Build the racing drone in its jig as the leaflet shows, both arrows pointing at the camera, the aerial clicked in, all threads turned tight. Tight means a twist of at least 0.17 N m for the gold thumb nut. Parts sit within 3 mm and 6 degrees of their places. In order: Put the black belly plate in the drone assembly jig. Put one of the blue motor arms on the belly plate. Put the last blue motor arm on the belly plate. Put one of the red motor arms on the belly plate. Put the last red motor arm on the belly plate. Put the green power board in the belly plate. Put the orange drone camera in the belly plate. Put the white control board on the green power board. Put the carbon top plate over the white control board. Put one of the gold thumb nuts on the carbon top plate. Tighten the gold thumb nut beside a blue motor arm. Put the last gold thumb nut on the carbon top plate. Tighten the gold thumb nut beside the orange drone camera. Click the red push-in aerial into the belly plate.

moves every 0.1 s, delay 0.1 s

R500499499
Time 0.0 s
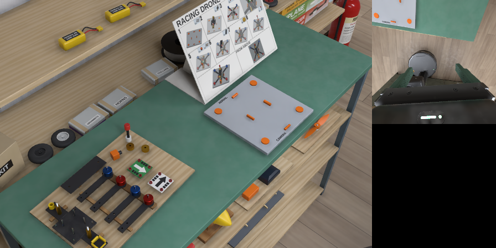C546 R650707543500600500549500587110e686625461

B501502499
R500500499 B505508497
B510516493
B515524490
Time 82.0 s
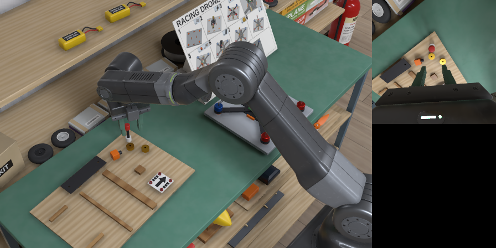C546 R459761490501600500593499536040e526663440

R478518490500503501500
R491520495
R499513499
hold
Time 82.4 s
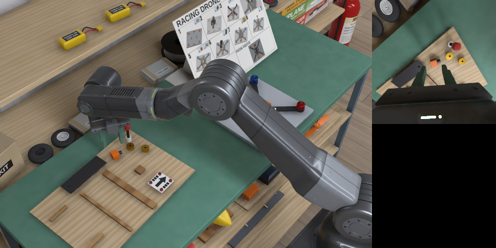C546 R447769485500600500595500532040e519672439

hold
hold
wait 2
R502499501
hold
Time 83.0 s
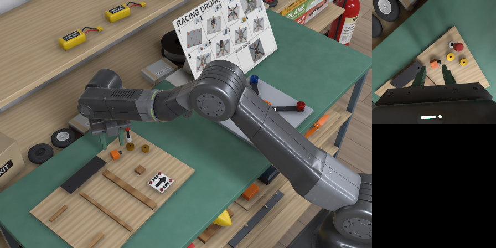C546 R447770485500600500595500532040e518672439

R502499501
hold
hold
hold
R502499499500487500500
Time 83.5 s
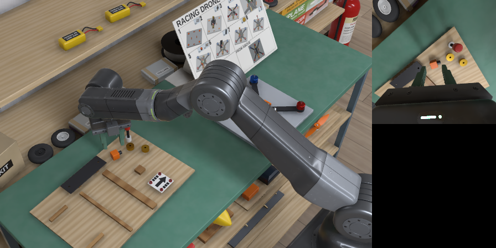C546 R448770485500600500595500532040e518672439

R502499498500473500500
R501499498500467500500
R501499499501466500500
R501499500501465500500
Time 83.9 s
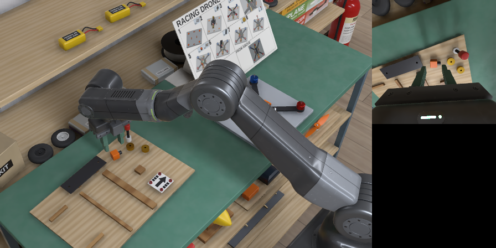C546 R448770485500600500576500565040e518672439

R502498500500464500500
R502499500500465500500
R501499500500465500500
R501499500500465500500
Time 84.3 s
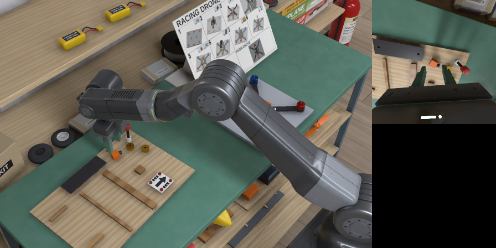C546 R448770485500600500532500595040e519671439

R501499500500465500500
R502499500500464500500
R502499499500465500500
R502499499500467500500
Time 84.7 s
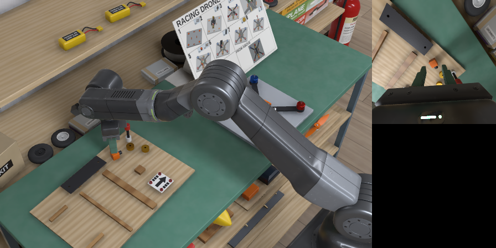C546 R448770485500600500479500598040e519672439

R501499498500470500500
R501499498500482500500
R501499499500494500500
hold
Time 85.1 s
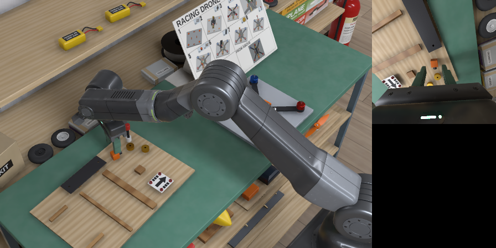C546 R448770484500600500447500585040e519671439

hold
R502510501500499500493
R502520501500498500500
R502523501500498500500
R501517500
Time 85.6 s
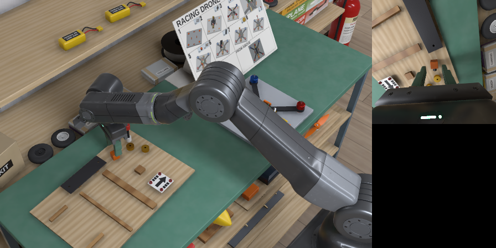C546 R448775484500600500445500584040e517674439

R501510500
hold
R502500500
R502499500500500501467
